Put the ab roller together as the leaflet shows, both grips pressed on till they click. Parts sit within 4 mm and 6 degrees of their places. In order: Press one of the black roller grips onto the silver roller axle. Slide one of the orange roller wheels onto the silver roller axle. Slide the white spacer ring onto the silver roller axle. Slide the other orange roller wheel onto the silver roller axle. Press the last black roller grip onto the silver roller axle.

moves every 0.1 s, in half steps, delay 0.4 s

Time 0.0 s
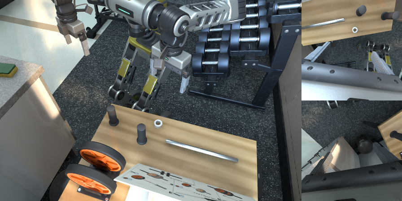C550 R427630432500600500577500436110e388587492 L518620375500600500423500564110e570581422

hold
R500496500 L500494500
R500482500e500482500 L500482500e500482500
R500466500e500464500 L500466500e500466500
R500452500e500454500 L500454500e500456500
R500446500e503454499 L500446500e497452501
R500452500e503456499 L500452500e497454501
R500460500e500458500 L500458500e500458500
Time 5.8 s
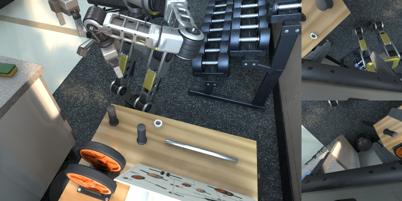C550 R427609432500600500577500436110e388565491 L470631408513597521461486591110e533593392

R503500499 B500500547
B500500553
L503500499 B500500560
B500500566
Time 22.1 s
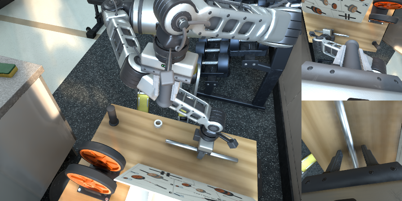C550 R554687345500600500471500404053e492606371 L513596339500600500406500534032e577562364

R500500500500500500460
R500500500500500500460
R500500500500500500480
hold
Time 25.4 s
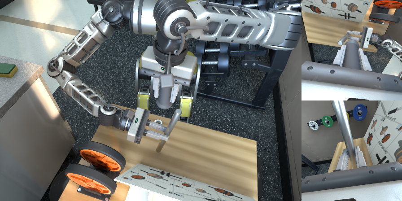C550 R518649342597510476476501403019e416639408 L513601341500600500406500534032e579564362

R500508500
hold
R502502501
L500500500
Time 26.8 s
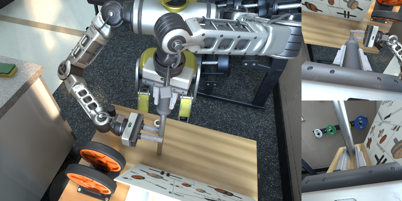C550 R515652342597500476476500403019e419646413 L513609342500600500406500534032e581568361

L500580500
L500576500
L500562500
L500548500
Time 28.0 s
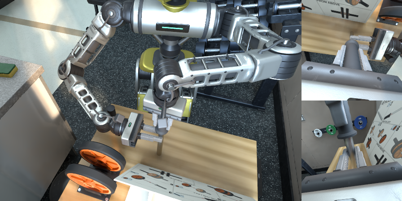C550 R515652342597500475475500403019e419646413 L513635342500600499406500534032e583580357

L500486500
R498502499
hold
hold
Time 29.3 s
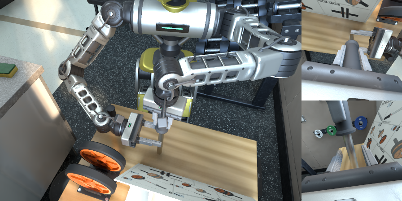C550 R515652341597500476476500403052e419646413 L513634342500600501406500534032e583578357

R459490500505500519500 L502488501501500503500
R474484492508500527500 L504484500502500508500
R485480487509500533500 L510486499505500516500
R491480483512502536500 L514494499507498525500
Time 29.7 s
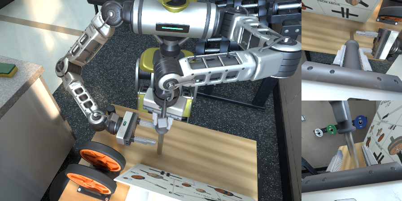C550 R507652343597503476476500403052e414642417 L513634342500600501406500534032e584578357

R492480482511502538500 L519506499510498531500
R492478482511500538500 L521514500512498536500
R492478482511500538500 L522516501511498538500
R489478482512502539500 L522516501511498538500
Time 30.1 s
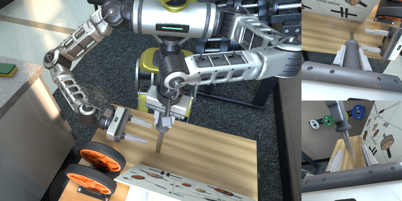C550 R502648341594524476476501403052e407628411 L514631342491600503406491534032e591580358

R487478483512502539500 L523514499512498536500
R480480482511502538500 L523514499512498536500
R472482484511502538500 L523514499511498538500e565542535
R461484487511502538500e515450469 L523518499511498538500e557546537
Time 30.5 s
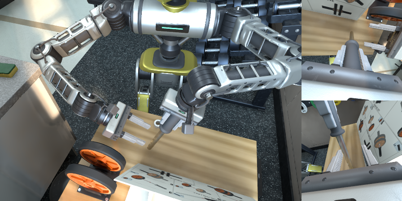C550 R501644337583551479475501403052e407615402 L519634342465593510412464531032e608590361

R449486489511500538500e513450477 L523522499512498536500e550552538
R440488489511500538500e513456482 L523526499512498536500e541552537
R439492491512500536500e512462484 L524534498511498538500
R439490491512500536500e514462483 L524538498511498538500
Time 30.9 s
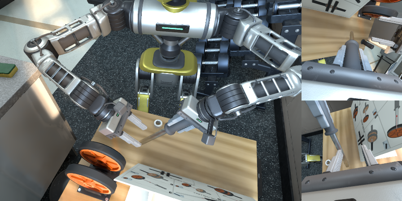C550 R495639334565574482473501404052e410605395 L524637342440579516425439525032e621601368

R437488490511500538500e518468480 L526540499512498536500
R437486490511502538500e521466480 L526540499512498536500
R437488490512502539500e523466479 L526542499511498538500
R440488492511500538500 L527542497511498538500
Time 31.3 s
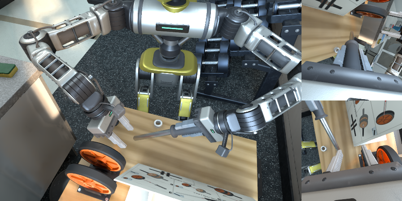C550 R483637331542590489472501404052e413596391 L529644342421558520445419519032e629613377

R448488494507500532500 L527540497511500538500e488564525
R462490494506500522500 L524538498510500535500e479570525
R475494495504500514500 L523536499509498533500e475568525
R489498499502500508500 L519528499508498527500e475554520
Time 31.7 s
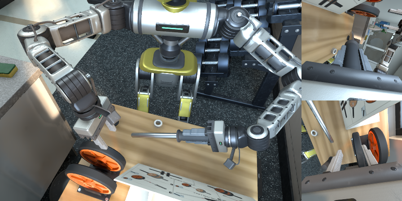C550 R469634329515599496471501404052e417589387 L534653341408532523470405511032e631624384

L514520499505500519500e479538513
L507510499503500511500
hold
R500500500
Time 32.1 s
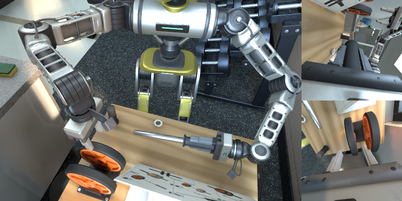C550 R462632328501600500471500404052e419587386 L540661341403506523494400504032e626638389

hold
L500498500501500503500
hold
hold
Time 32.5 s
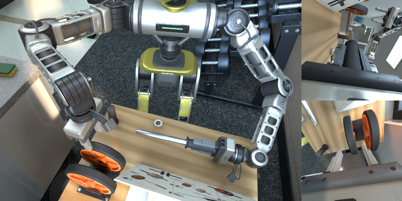C550 R462632328500600500471500404052e420587385 L541663341403499523501400502032e625640389

hold
R500514500
R502534501
R502560501
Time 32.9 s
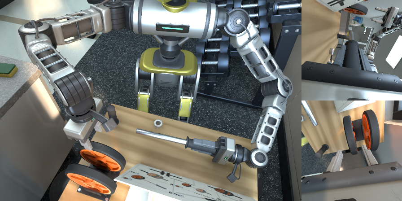C550 R462633328500600500471500404052e420587385 L541663341403499523502400502032e625640389

R500574500
R500572500
R500556500
R502532501
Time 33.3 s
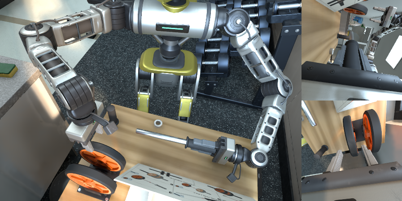C550 R462639328500600500471500404052e419590385 L541663341403499523502400502032e625640389

R500514500
hold
R500502500
R500500500500500500460
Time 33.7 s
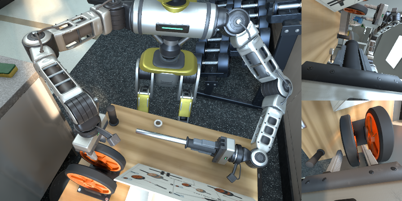C550 R462651328500600500471500404052e419595385 L541663341403499523502400502032e625640389

R500500500500500500460
R500500500500500500460
hold
hold
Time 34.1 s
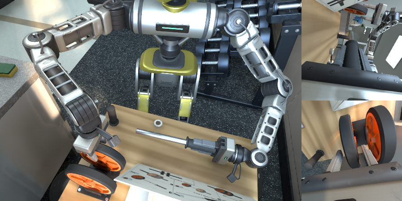C550 R462652328500600500471500404041e419596385 L541663341403499523502400502032e625640389

hold
R500490500
R502480501
R502462501500498500500
R500454504500494500500
R502456508500484500500
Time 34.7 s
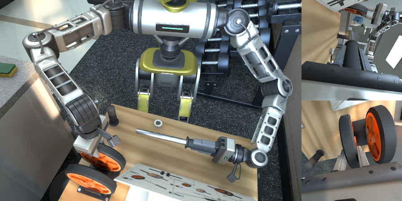C550 R462652328500600500471500404028e419595385 L541663341403499523502400502032e625640389

R503470515500476500500
R504484518500468500500
R504494521500464500500
R505498524500462500500
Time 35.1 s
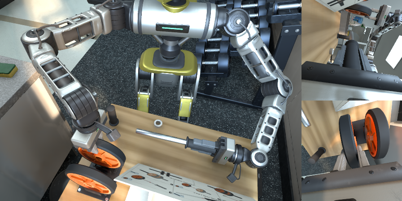C550 R462644329500600500477500403028e418592386 L541663341403499523502400502032e625640389

R505500524500462500500
R505500524500460500500
R505500524501460498500
R505498524501462498500
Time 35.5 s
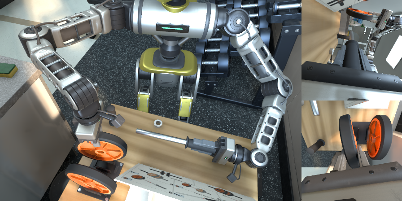C550 R463642333500600500502500400028e416592388 L541663341403499523502400502032e625640389

R505498524500462500500
R508500523500462500500
R511504520502460501500e499494502
R518506522502460501500
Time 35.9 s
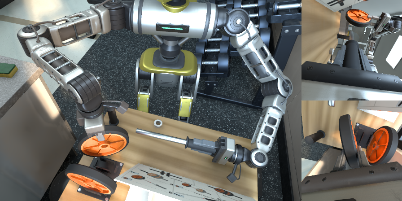C550 R464642338501600500531500405028e414592390 L541663341403499523502400502032e625640389

R522508522500462500500
R524510523500462500500
R525510521500460500500
R527510522500460500500
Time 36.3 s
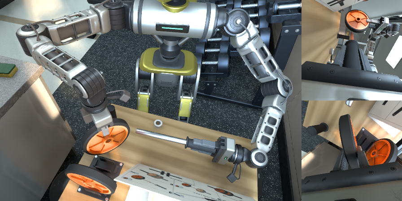C550 R467642343500600501557500418028e413592391 L541663341403499523502400502032e625640389

R527510522500462500500
R525510521502462501500
R525510521502462501500
R528510520500462500500
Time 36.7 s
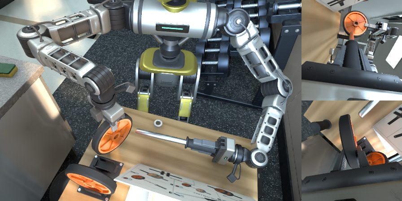C550 R472645348500600500579500438028e414593390 L541663341403499523502400502032e625640389

R527510518500464500500
R524506514500472500500
R523504508500482500500
R516502504500490500500
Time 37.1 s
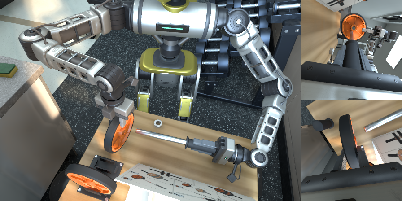C550 R478647352499600501593501463028e416594388 L541663341403499523502400502032e625640389

R509500500
hold
hold
hold
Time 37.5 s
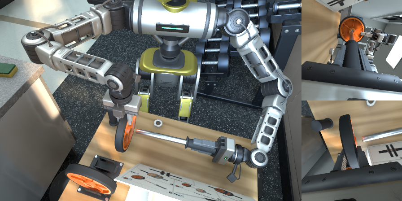C550 R482649354499600500597501477028e418595386 L541663341403499523502400502032e625640389

R502500501
R506500501
R513500501
R519500499500502500500
R525502496
R532500493
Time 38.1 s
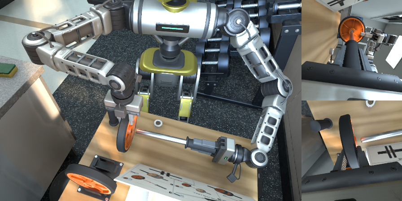C550 R483649354499600501597501477028e419595385 L541663341403499523502400502032e625640389

R545500489
R563498485e553492463
R581500479
R592498476
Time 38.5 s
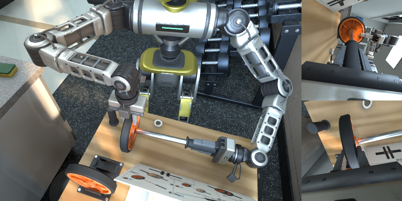C550 R487649353499600501597501477028e423595382 L541663341403499523502400502032e625640389

R596500476
R595500478
R593500477
R588500479
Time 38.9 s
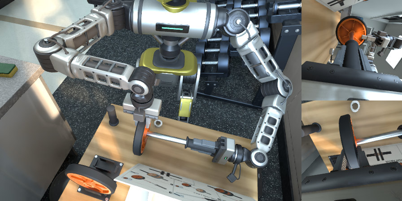C550 R502649350499600501597502477028e437594373 L541663341403499523502400502032e625641389

R572500483
R551500487
R530498492
R514500496500500500516
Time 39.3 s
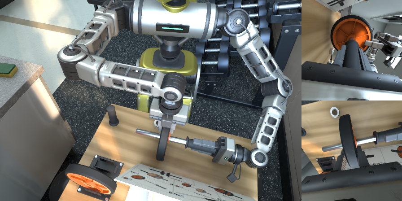C550 R522650345499600501597502477028e457595367 L541663341403499523502400502032e625641389

hold
L500498500
hold
hold
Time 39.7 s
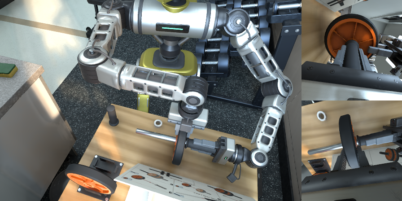C550 R532650343499600501597501477030e465595366 L541663341403499523502400502032e625641389

hold
R500490500
R500476500
R497456501
R491442504
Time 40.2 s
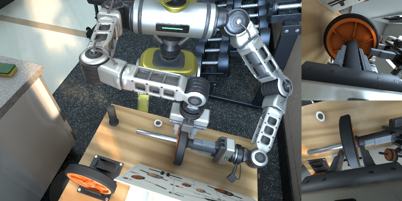C550 R532650343499600501597502477044e465595366 L541663341403499523501400502032e625640389

R473442508498500499500
R455452514497502501522
R447476525494506503500
R448496535487510506500
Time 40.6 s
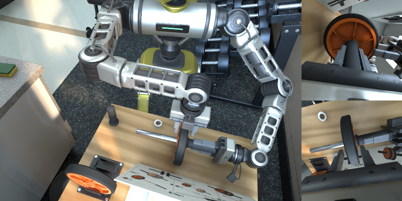C550 R532643343499600501597501477044e464591367 L541663341403499523502400502032e625640389

R463510541482516511500
R479518545476520514500
R489522549473522515500
R490526550473524515500
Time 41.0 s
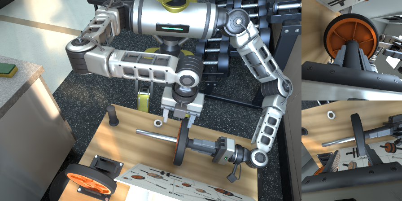C550 R522635347497600497596502474066e453587369 L541663341403499523502400502032e625640389

R491538548473524515500
R491554548472524516500
R492570551472524516500e565498491
R492582551473524515500e584500494
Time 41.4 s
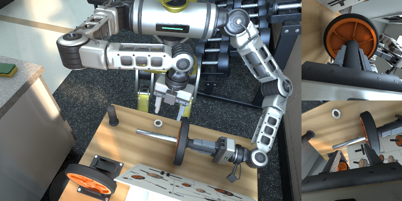C550 R518639357487597480591504459066e454584369 L541663341403499523502400502032e625640389

R493586549473524515500e593522495
R491584548476522514500
R493568540480518511500
R495550529484514507500
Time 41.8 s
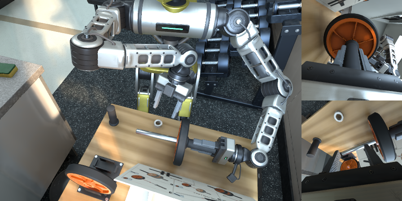C550 R515652367471589464582504443066e467584368 L541663340403499523501400502032e625640389

R498528515491508504500
R499512506
hold
hold
